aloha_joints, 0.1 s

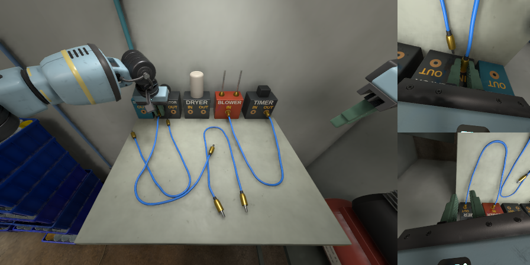R joints 136 70 -72 120 -79 101 -146, 445 -326 191, 27 8 -96, -31 95 0, 25. L joints 131 28 -99 78 -94 76 -129, 665 164 47, 30 -1 -96, 1 100 -1, 14. Torso joints 339. Base. Head 0 45. Camera 217 0 381, 70 0 -71, 0 -100 0
[2.282, 0.482, -1.722, 1.359, -1.645, 1.325, -2.249, 0.13, 2.376, 1.221, -1.257, 2.093, -1.375, 1.762, -2.546, 0.23, 0.339, 0.000, 0.000, 0.000, 0.000, 0.793]

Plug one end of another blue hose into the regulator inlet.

[2.282, 0.481, -1.722, 1.358, -1.645, 1.325, -2.249, 0.27, 2.376, 1.221, -1.257, 2.093, -1.375, 1.761, -2.546, 0.23, 0.339, 0.000, 0.000, 0.000, 0.000, 0.793]
